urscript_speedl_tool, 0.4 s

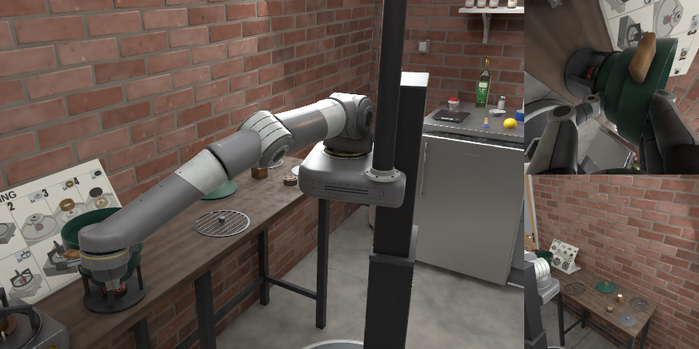R -383 612 974, -28 60 75, -21 -80 56, 5, tips 0 -19 175, 30 12 176, 0 9 175, -30 12 176. Camera 762, -1 37 93, 100 2 0

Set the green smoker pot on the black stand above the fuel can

speedl(in_tool([0.000, 0.000, 0.000, 0.00, 0.00, 0.00]), a=5)
rq_move(229)
set_thumb([0.000, -0.040, 0.011])
set_index([0.000, 0.026, 0.002])
set_middle([0.000, 0.026, 0.003])
set_ring([0.000, 0.026, 0.003])
